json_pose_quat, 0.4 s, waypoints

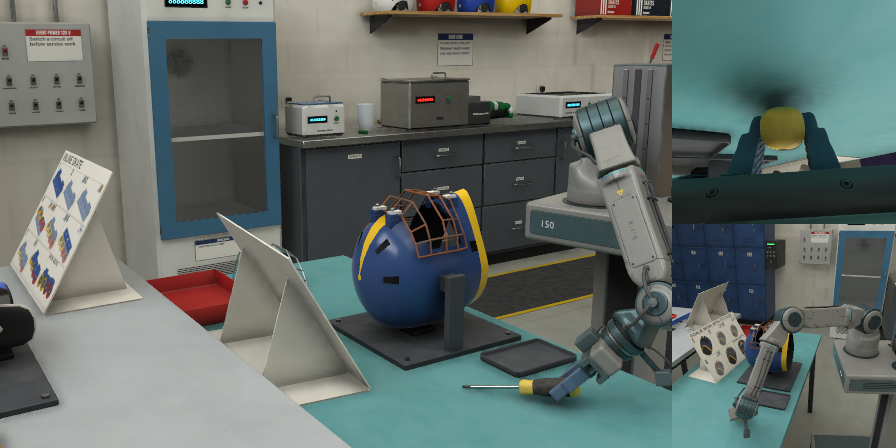R 602 219 769, 27 -62 -73, 92 38 1, 31. Base. Camera 1719 821 1331, -68 -70 -22, -71 70 -1
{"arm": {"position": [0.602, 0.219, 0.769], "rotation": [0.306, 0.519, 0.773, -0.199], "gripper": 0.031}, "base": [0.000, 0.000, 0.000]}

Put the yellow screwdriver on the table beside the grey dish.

{"arm": {"position": [0.602, 0.221, 0.760], "rotation": [0.303, 0.520, 0.774, -0.195], "gripper": 0.027}}
